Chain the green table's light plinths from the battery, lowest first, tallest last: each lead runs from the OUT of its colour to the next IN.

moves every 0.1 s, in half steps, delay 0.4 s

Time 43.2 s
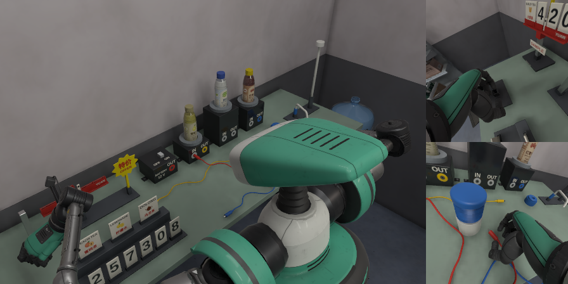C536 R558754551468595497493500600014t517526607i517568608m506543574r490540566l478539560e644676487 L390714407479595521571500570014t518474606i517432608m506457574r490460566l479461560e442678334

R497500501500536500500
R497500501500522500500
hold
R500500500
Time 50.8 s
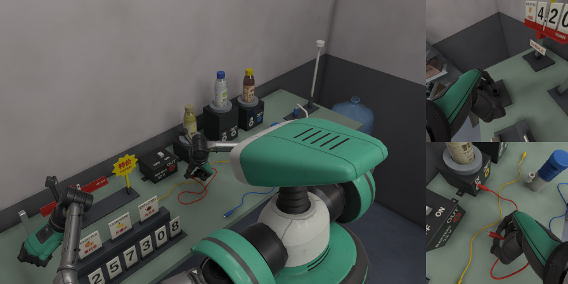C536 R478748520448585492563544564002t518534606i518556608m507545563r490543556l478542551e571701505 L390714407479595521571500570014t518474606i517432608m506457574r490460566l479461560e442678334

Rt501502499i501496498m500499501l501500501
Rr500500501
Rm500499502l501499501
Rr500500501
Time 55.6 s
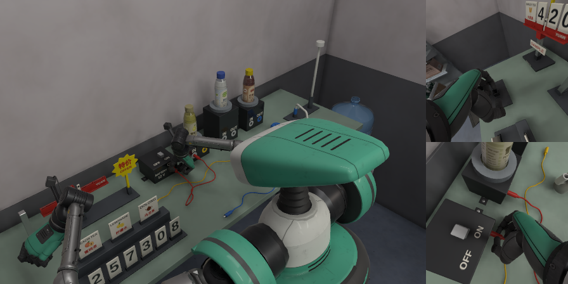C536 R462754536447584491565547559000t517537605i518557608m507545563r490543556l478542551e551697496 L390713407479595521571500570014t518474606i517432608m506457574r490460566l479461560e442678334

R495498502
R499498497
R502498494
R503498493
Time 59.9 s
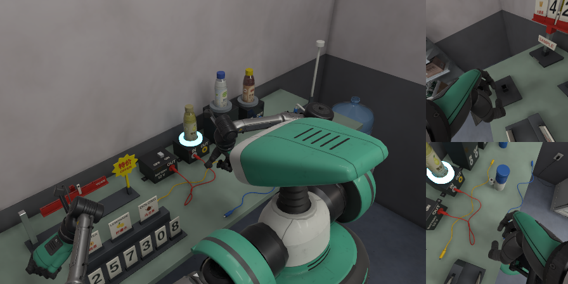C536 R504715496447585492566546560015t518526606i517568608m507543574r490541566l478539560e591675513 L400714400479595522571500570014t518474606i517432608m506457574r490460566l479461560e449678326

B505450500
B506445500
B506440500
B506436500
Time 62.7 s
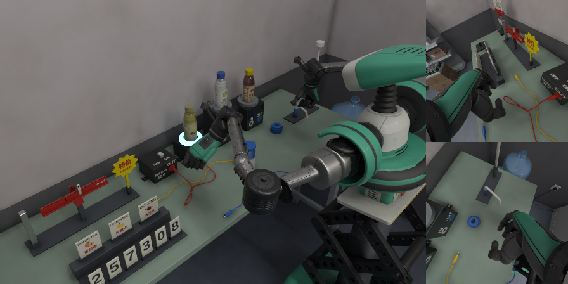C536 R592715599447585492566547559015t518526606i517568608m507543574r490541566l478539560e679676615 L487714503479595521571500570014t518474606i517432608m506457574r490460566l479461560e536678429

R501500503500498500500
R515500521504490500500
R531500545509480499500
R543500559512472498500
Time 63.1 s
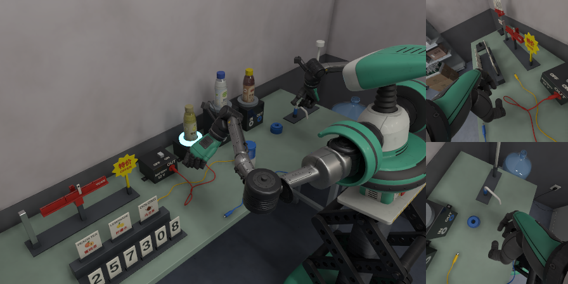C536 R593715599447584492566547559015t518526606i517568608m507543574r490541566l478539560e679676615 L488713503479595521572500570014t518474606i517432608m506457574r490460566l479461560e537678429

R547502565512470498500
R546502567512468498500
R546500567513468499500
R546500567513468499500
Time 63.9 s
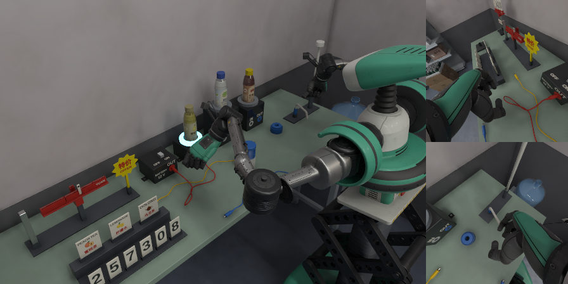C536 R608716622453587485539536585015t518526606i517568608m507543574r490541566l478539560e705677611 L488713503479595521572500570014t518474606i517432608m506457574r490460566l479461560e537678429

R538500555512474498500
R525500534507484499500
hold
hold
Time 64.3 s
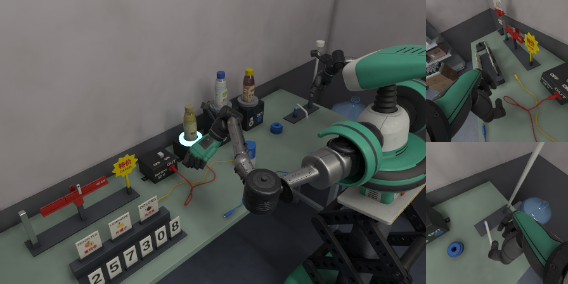C536 R617716636457588483518527594015t518526606i517568608m507543574r490541566l478539560e718678605 L488713503479595521572500570014t518474606i517432608m506457574r490460566l479461560e537678429

hold
hold
hold
L502502512500504500500
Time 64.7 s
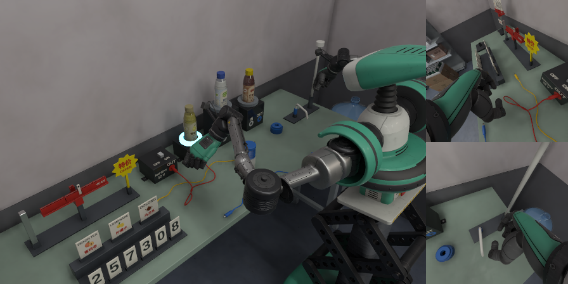C536 R620717640458589482512524596015t518526606i517568608m507543574r490541566l478539560e721678603 L488713503479595521572500570014t518474606i517432608m506457574r490460566l479461560e537678429

L506508537501514498500
L513518573501528498500
L524526609502542496500
L539532642502554496500e469506574
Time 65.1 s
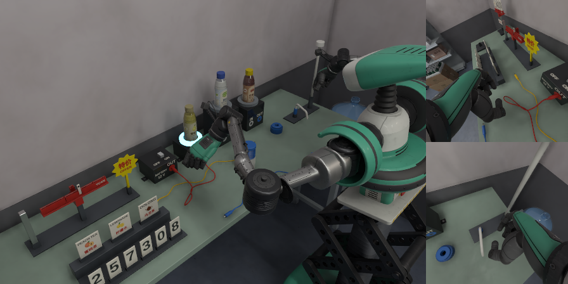C536 R620717640458589483512524596015t518526606i517568608m507543574r490541566l478539560e721678603 L488714504479595522572500569014t518474606i517432608m506457574r490460566l479461560e536678429

L558536664502564496500e470506583
L582536679503574497500e474508593
L605540680504578500500e481510603
L622538672506578500500e489510606
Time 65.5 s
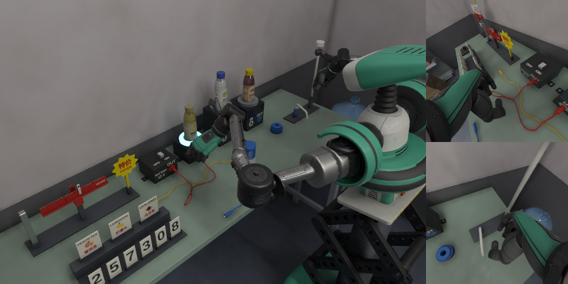C536 R620717640458589483512524596015t518526606i517568608m507543574r490541566l478539560e721678603 L493719526489596526589498546014t518474606i517432608m506457574r490460566l479461560e531680440

L632534656506574502500e497510602
L633528633506568502500e504510595
L625522606506558502500e508508579
L604518578506546502500e510508560
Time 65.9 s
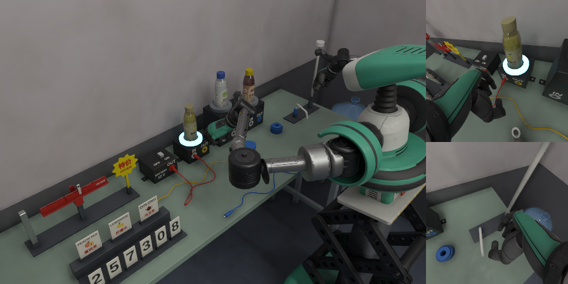C536 R620717640458589483512524596015t518526606i517568608m507543574r490541566l478539560e721678603 L514727564506595529600496492014t518474606i517432608m506457574r490460566l479461560e527682462

L574512550506534502500e509506541
L541504526504518500500e505502519
L516500509503506499500
L502500501
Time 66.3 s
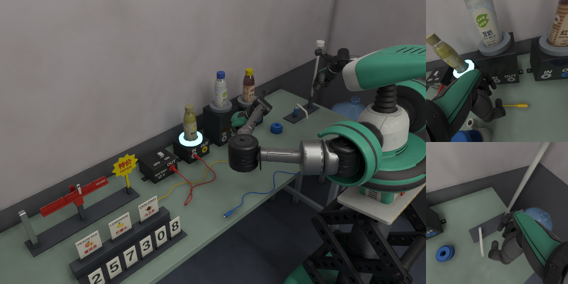C536 R620717640458589483512524596015t518526606i517568608m507543574r490541566l478539560e721678603 L540733587516595527587499451014t518474606i517432608m506457574r490460566l479461560e528683480

hold
hold
L501530498
R500498500 L501560498
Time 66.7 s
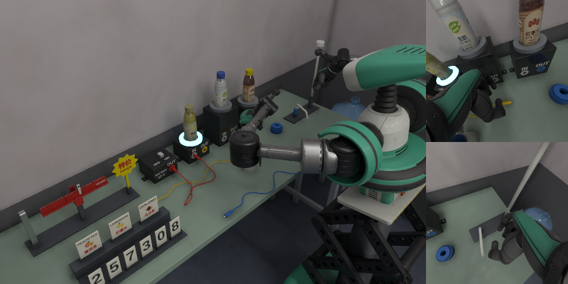C536 R620717640458589482512524596015t518526606i517568608m507543574r490541566l478539560e721678603 L546734591518595527583500444014t518474606i517432608m506457574r490460566l479461560e529684483

L500572500500502500500
L500566500
L501558498e505520504
L501546498
L500526500
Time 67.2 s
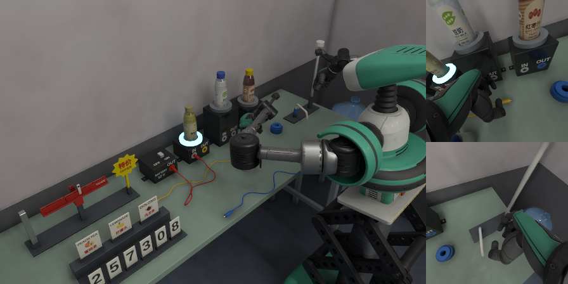C536 R620716640458589483512524596015t518526606i517568608m507543574r490541566l478539560e721678603 L546742591518595527583500444014t518474606i517432608m506457574r490460566l479461560e529689483

hold
hold
hold
hold
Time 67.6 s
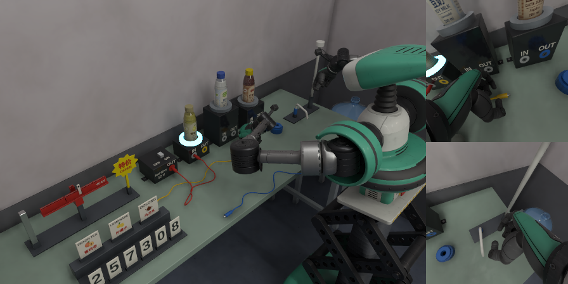C536 R620716640458589483512524596015t518526606i517568608m507543574r490541566l478539560e721678603 L546753591519595527582500443014t518474606i517432608m506457574r490460566l479461560e530692484

hold
L498502499
L497506501
L499508502
L499508502500498500500
L499508502
L499508502
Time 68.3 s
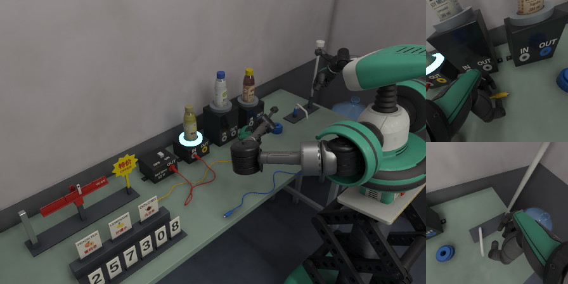C536 R620716640458589482512524596015t518526606i517568608m507543574r490541566l478539560e721678603 L545754591518595527583500443014t518474606i517432608m506457574r490460566l479461560e530693484

L499508502
L499508502
L499508502
L500510500
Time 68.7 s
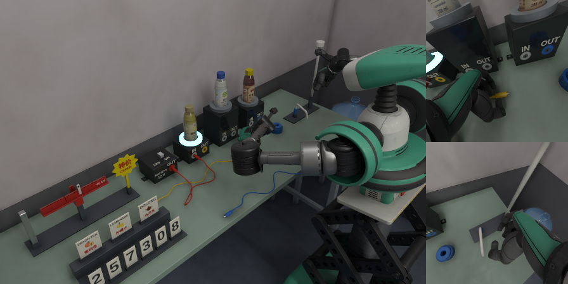C536 R620716640458589482512524596015t518526606i517568608m507543574r490541566l478539560e721678603 L545756591518595527583500444014t518474606i517432608m506457574r490460566l479461560e531694485

L500510500
L500508500
L500508500
L501508498
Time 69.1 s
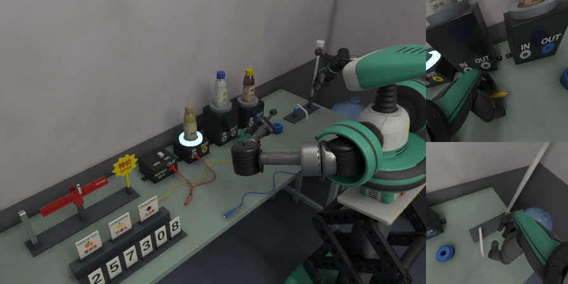C536 R620716640458589483512524596015t518526606i517568608m507543574r490541566l478539560e721678603 L545758592518595527583500444014t518474606i517432608m506457574r490460566l479461560e531695485

L501508498
L501508498
L500498500
L500498500t499500501
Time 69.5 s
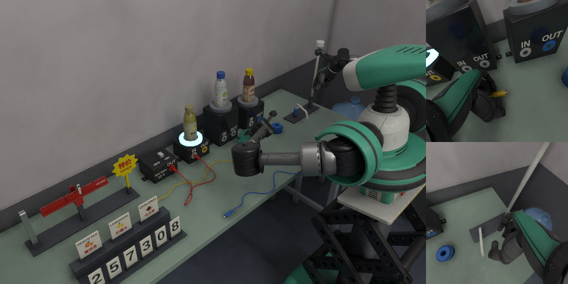C536 R620716640458589483512524596015t518526606i517568608m507543574r490541566l478539560e721678603 L545760592518595527583500444014t518474606i517432608m506457574r490460566l479461560e531696485

hold
hold
hold
hold
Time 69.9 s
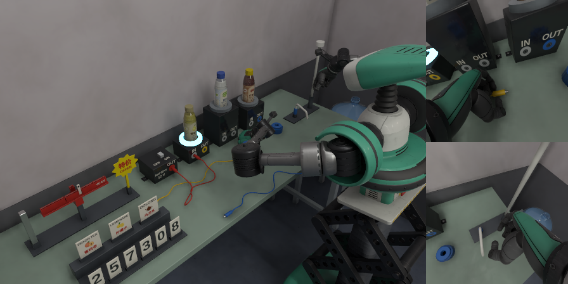C536 R620716640458589483512524596015t518526606i517568608m507543574r490541566l478539560e721678603 L545760592518595527583500444014t518474606i517432607m506457574r490460566l479461560e531696485

Lt500496500i500504500
Lt500495500i500505500
hold
Li500505500
Li500505500
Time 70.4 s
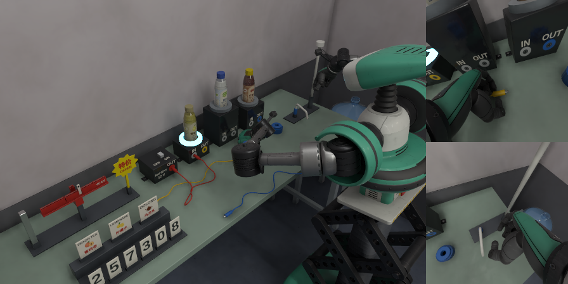C536 R620716640458589483512524596015t518526606i517568608m507543574r490541566l478539560e721678603 L545760592518595527583500444013t517473606i517433608m506457574r490460566l479461560e531696485

Lt500499500i500505500
Lt500497500i500505500
Lt500497500i501505500
Lt500501500i500501500
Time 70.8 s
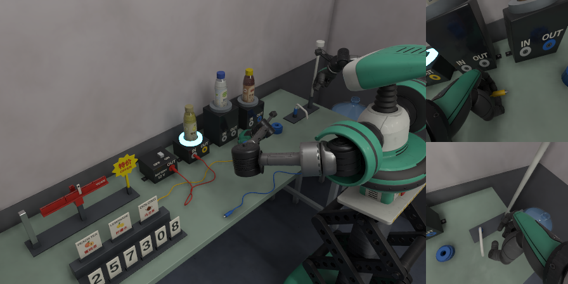C536 R620716640458589483512524596015t518526606i517568608m507543574r490541566l478539560e721678603 L545760592518595527583500444006t517469606i518439608m506457574r490460566l479461560e531696485

Lt501498498i501503498m500500499r500500498l500500499
Lt501494497i501505496m500500497r500500497l500500497
Lt501492496i501507496
Lt500494498i501506497m500500497r500500497l501500497
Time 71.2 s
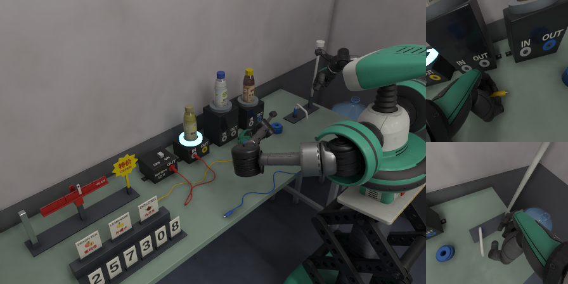C536 R620716640458589483512524596015t518526606i517568608m507543574r490541566l478539560e721678603 L545760592518595527583500444003t517468607i518443609m506457574r490460566l479461560e531696485

Lt500496498i501505498m500500497r500500497
Lt500498499i501503499m500500497l501499498
Lm500500497r500500497l500500498
Lm500500497l500500498
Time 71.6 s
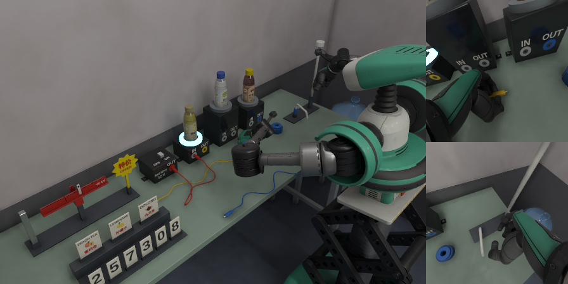C536 R620716640458589482512524596015t518526606i517568608m507543574r490541566l478539560e721678603 L545760592518595527583500444001t518466606i519443607m507457571r491460563l479461557e531696485

L500492500i500504498m500500497r499499498l500499498
L503470499500496500500
L513446501499490497500
L537438505500484494500m500499500r500498499
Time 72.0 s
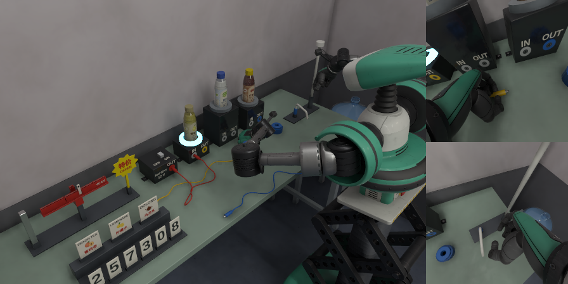C536 R620716640458589483512524596015t518526606i517568608m507543574r490541566l478539560e721678603 L545760592518595527583500444001t518466606i519443608m507457567r491460560l479460554e531696485

L565444510501478492500e509486536
L588466513500474489500t500497499i501505498m500499500e518496555
L602484514500472489500t500496498i501505497m500499499r500499499l500500499e529508566
L609496515500472489500i501506497m500500498r500499498l500499499e539518573
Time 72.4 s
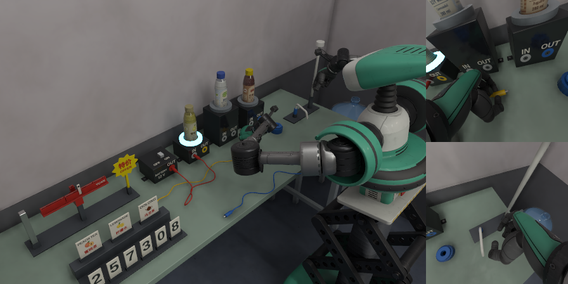C536 R620716640458589483512524596015t518526606i517568608m507543574r490541566l478539560e721678603 L548751592518594529587498450001t518466606i518443608m507456565r490459559l479459553e531693486

L611498515500472489500t500495498m500500498e547520574
L611502514500472489500l500499499e556524575
L609500513502472490500t500497499i501504498e563522574
L609500513500472489500t500498499e570522570
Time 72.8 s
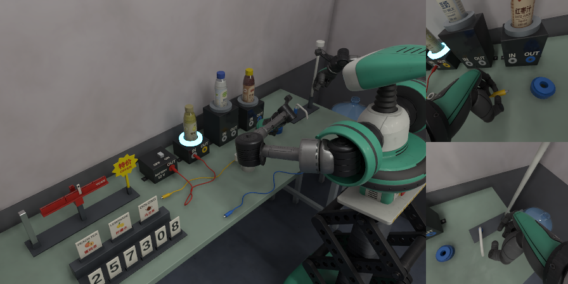C536 R620716640458589483512524596015t518526606i517568608m507543574r490541566l478539560e721678603 L569746595520592533594491468002t518466606i518443608m507455564r490457557l479459552e537694500

L609498515500472489500m500500501r500500501l500501501e577522564
L609500515501472487500e582522558
L598500515503472488500e583518550
L566500514501468487500t500497499e566516534
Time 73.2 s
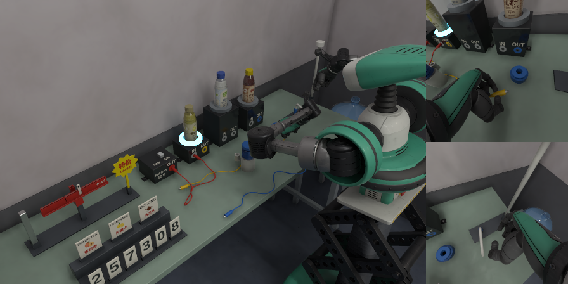C536 R620716640458589483512524596015t518526606i517568608m507543574r490541566l478539560e720678603 L592746598520590538598484489002t518466606i519443608m507455563r490457556l478458551e550699515

L520500515501466487500t500497498r499500499e535506519
L462500514502466486500e491488501
L417498513501468487500e460478486
L396498511501470487500t500498499r500500501e446472478
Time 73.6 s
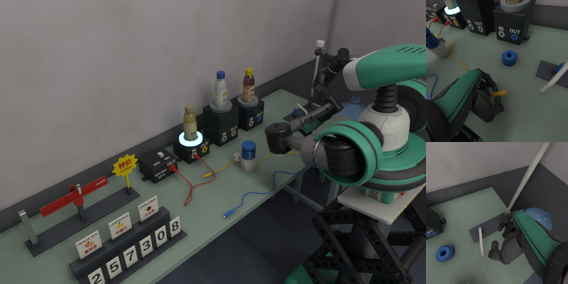C536 R620716640458589483512524596015t518526606i517568608m507543574r490541566l478539560e720677603 L612746602519588543596475510002t518466606i519443608m507455564r490457557l478459552e567703526

L392500510503472488500l501500500e452488474
L394500510502474490500m500500501e462504471
L401500509499476491500
L410502508499476491500
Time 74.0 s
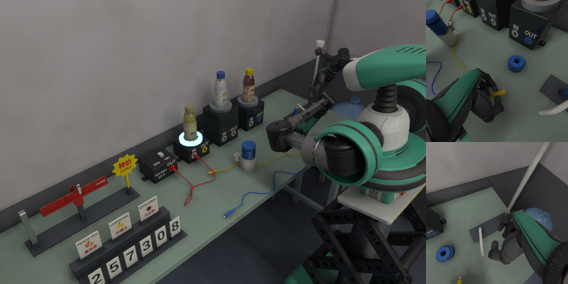C536 R620716640458589482512524596015t518526606i517568608m507543574r490541566l478539560e721678603 L598746605516586548588466533002t518466606i519443608m507455564r490457557l478459552e562700525

L421504508501478492500
L435508506501480492500
L448514505501480492500
L469522502500480494500
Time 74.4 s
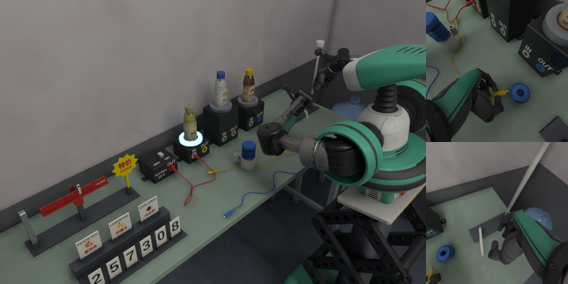C536 R620717640458589482512524596015t518526606i517568608m507543574r490541566l478539560e721678603 L577746607513585551577459548002t518466606i519443608m507455565r490457558l479459552e555700519

L485522500502484496500
L496512500
hold
L500500500500500500500
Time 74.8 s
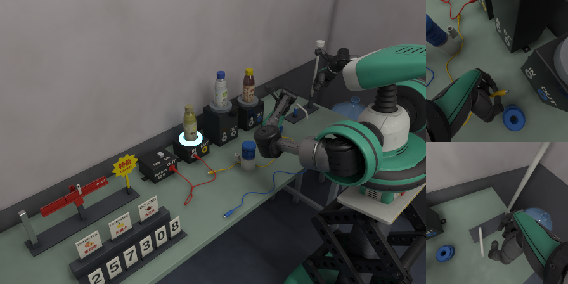C536 R620716640458589483512524596015t518526606i517568608m507543574r490541566l478539560e721678603 L565749608511584553567454559002t518466606i519443608m507455565r490457558l479459552e554702518

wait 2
L486500514497494497500
L474502526493488495500e522480526
L468504530493488495500e527470533
L469504528493488495500e528466531
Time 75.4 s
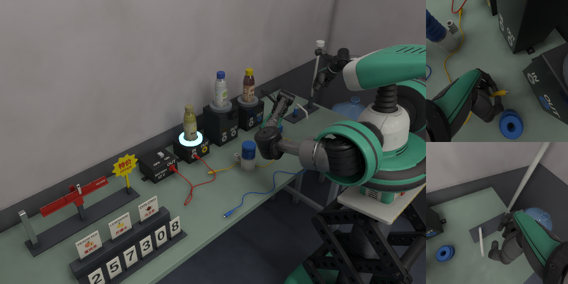C536 R620716640458589483512524596015t518526606i517568608m507543574r490541566l478539560e721678603 L565751608509584554564453561002t518466606i519443608m507455565r490457558l479459552e554703518

L472500525496492494500t500497499e527466529
L476500521497494497500t500496498i501505497m500500499r500500499e526474526
L481496516i501506497l500500499e521482517
L486498512t500498499i500504498
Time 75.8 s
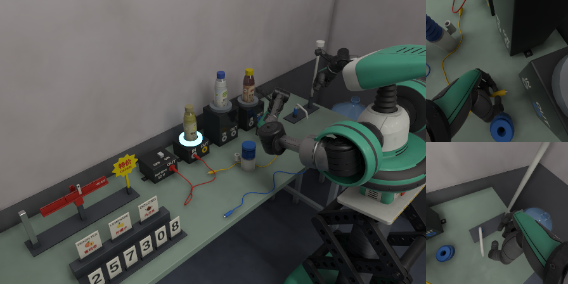C536 R620716640458589483512524596015t518526606i517568608m507543574r490541566l478539560e721677603 L559752614509586551558454567002t518466606i519443608m507455565r490457558l479459552e560697524

L492498510
L492500508l500500501
L494498508m500500501r500500501
L493498506
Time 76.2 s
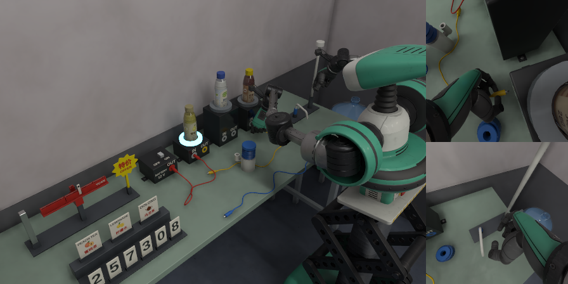C536 R620717640458589482512524596015t518526606i517568608m507543574r490541566l478539560e721678603 L555752618509586550554454570002t518466606i519443608m507455564r490458557l478459552e565693528

hold
Lt501497498l501500500
L497500501t501496498i501505497m500500499r500500499l501500499
Lt501495498i501506497
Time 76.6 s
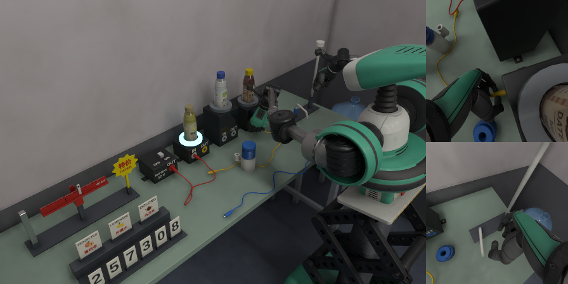C536 R620716640458589483512524596015t518526606i517568608m507543574r490541566l478539560e721678603 L553752620509586550554454570002t517466606i518443608m507455565r490458557l478459552e568692530

Lt501494497m500500498r500499498l500499499
Li502507496
Lt502493497
hold
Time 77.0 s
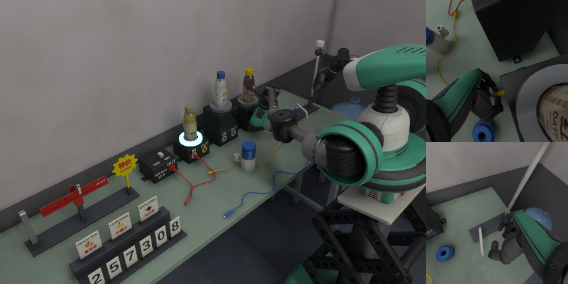C536 R620716640458589483512524596015t518526606i517568608m507543574r490541566l478539560e721678603 L553752620509586550554454570002t517466606i518443608m507455565r490458557l478459552e568692530

Lt502490495i501510494
L497500503t504481489i503518488m500500502r500501501l501501501
Lt505472480i505525479m500500501
L496500505t506472479
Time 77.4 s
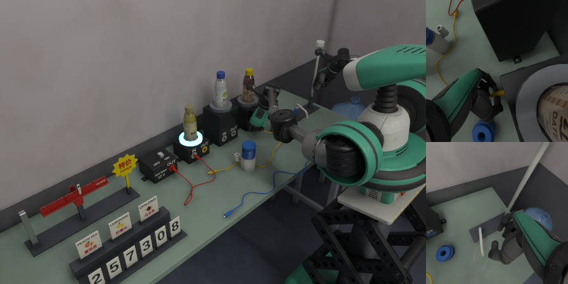C536 R620716640458589483512524596015t518526606i517568608m507543574r490541566l478539560e721678603 L553752620509586550554454570001t517466606i520443607m507455563r490457556l478458551e568692530

L493502506t506471479i507526479m500500499r500499499l500500499
L491500507l500499499
L488500508t505472479i507527478
L486500507
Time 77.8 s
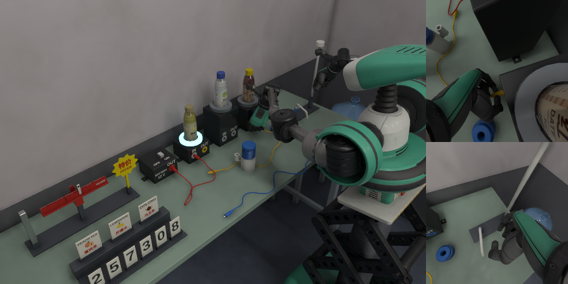C536 R620716640458589483512524596015t518526606i517568608m507543574r490541566l478539560e721678603 L553752620509586550554454570001t517465606i519444607m507456564r490458557l479459552e569692531

L485498509
L485498511
L485498511
hold
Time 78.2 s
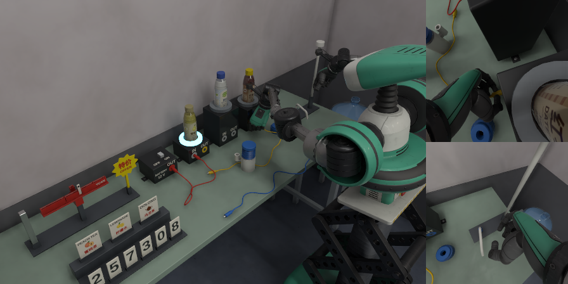C536 R620716640458589483512524596015t518526606i517568608m507543574r490541566l478539560e721678603 L553752621509586549554454570000t517464606i518443608m507456563r490457556l478458551e572691532

hold
hold
L484498507
hold
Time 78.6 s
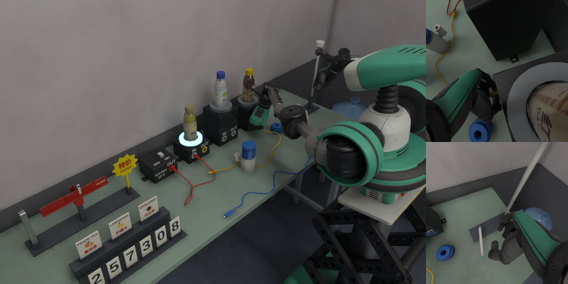C536 R621716640458589483512524596015t518526606i517568608m507543574r490541566l478539560e721678603 L553752622509586549554454571000t514462605i518442608m507456563r490457556l478458551e578690534

L488498504
L487498505502500501500e519492506
hold
hold
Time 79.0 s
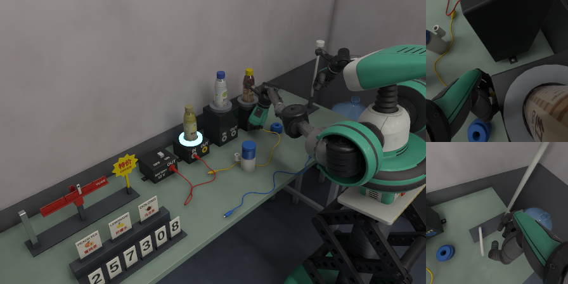C536 R620716640458589483512524596015t518526606i517568608m507543574r490541566l478539560e720678603 L552752623509586549554454571000t513462605i518442608m507456563r490457556l478458551e580689535

hold
L493498501e464504492
L497498497e436512478
L501498492e440510477
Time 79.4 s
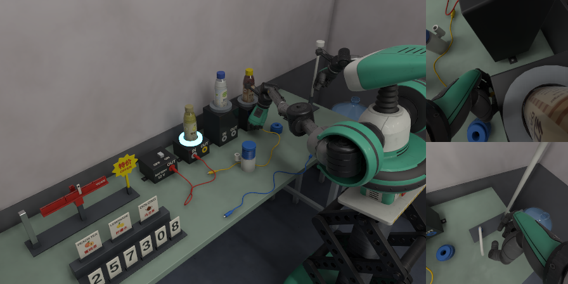C536 R621716640458589483512524596015t518526606i517568608m507543574r490541566l478539560e721678603 L552752623509586550554454570000t513462604i518442608m507456563r490457556l478458551e583689536

L504498491e463506485
L504498491e482504492
Le490502498
hold
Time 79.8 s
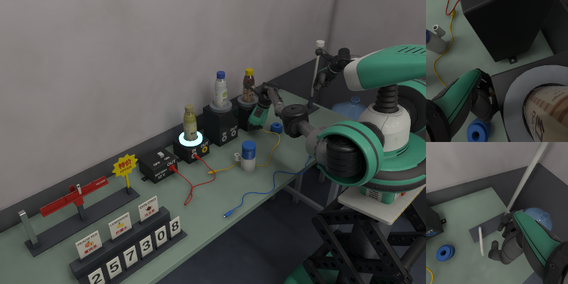C536 R620716640458589483512524596015t518526606i517568608m507543574r490541566l478539560e721677603 L552752623508586550554454570000t514462605i518442608m507456563r490457556l478458551e573691533

hold
hold
hold
L501498498500500500500
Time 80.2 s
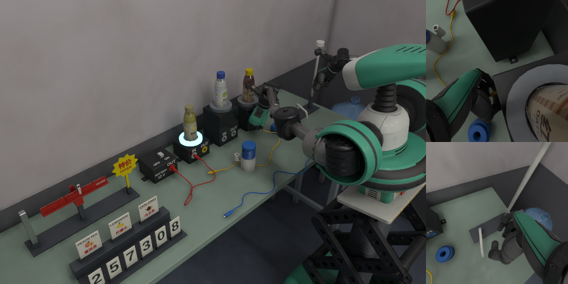C536 R620717641458589482512525596015t518526606i517568608m507543574r490541566l478539560e720678603 L552752622509586550554454570000t515463605i518442608m507456563r490457556l478458551e571691532

hold
hold
hold
L501498498500500500500t506474478m500499499
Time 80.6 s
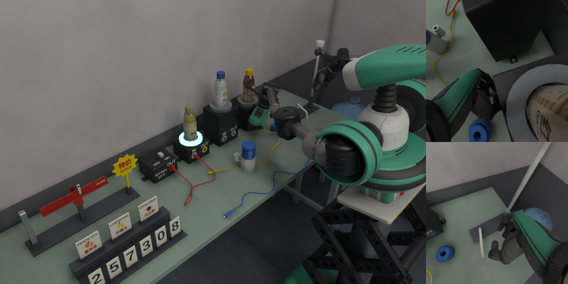C536 R620717641458589482512524596015t518526606i517568608m507543574r490541566l478539560e721678603 L552752622509586550555454570000t515463605i518442608m507456563r490457556l478458551e572691532

hold
hold
hold
L501498498
hold
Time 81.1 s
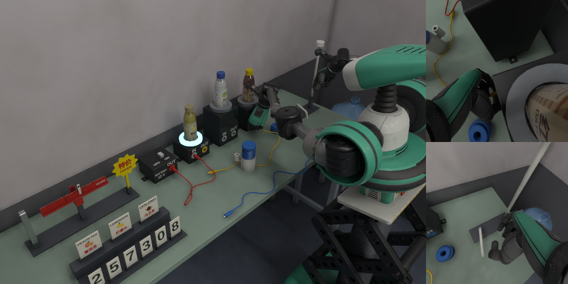C536 R620717640458589482512524596015t518526606i517568608m507543574r490541566l478539560e721678603 L552752622509586550555454570000t515462605i518442608m507455562r490457556l478458551e572691532

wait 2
Lt504478485i505524483
L502498496t502491495i502511495
L500498494500498500500t500501500i500501500
Li500499500
Lt501501499i500498499
Lt500501499i499497499
L501500498t500505500i499495499m500500501r500501501l500500501
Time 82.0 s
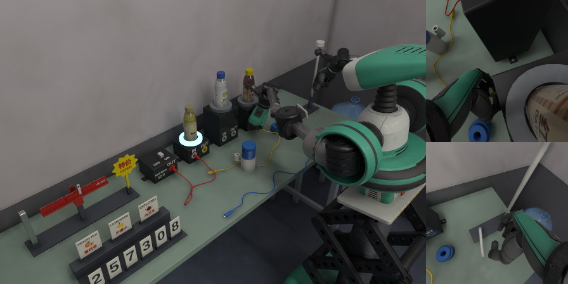C536 R620717640458589482512524596015t518526606i517568608m507543574r490541566l478539560e721678603 L552752622509586550555454570000t515463606i519442609m507455562r490457556l478458551e571691532

Lt501510501i499491499m500501505r500502503l501502503
Li499494500m500501506r500503504l500502503
Lt502504500m500500506r500502506l501502505
Lt501500500m500500506r500500504l500500504
